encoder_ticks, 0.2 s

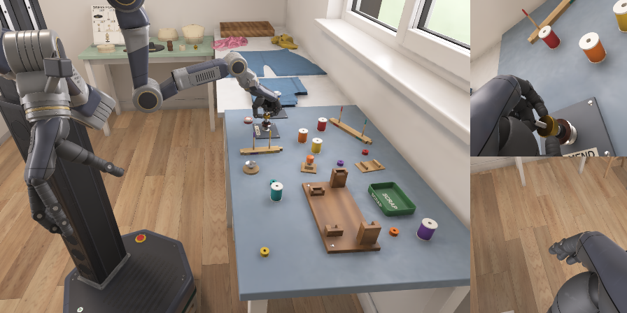R joints -77 39 87 140 -54 -97 64, 347 -275 254, 52 20 -83, -15 -94 -32, 96, tips 15 -12 123, 21 106 124, 4 106 125, -13 107 122, -28 104 102. L joints 36 5 2 95 -1 -63 1, 412 455 56, -1 0 -100, -77 -63 1, 14, tips 17 -27 107, 17 -68 108, 6 -43 74, -10 -40 65, -22 -40 58. Torso joints 653. Base. Camera 704 -524 591, -32 76 -57, 92 39 -1
1176,2489,3036,3645,1432,945,2773,96,15,-12,123,21,106,124,4,106,125,-13,107,122,-28,104,102,2460,2106,2072,3128,2038,1327,2061,14,17,-27,107,17,-68,108,6,-43,74,-10,-40,65,-22,-40,58,653,0,0,2048

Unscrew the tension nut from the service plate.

1175,2489,3036,3645,1432,945,2774,96,15,-12,123,21,106,124,4,106,125,-13,107,122,-28,104,102,2522,2143,2102,3089,2249,1275,1691,14,18,-26,106,18,-67,108,6,-43,73,-10,-40,65,-22,-40,58,653,0,0,2048
